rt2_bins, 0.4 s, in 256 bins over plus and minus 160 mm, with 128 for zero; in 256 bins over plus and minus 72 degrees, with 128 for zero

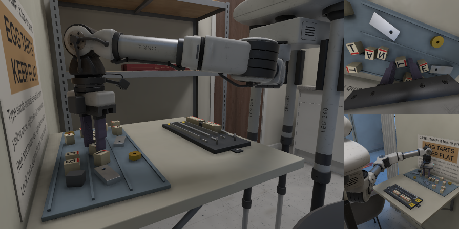R 864 28 38, 0 -1 -100, -48 88 -1, 35. Base. Camera 913 515 194, -45 -87 -20, -88 47 -2

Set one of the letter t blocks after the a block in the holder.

0 128 128 125 129 128 128 216 128 128 128
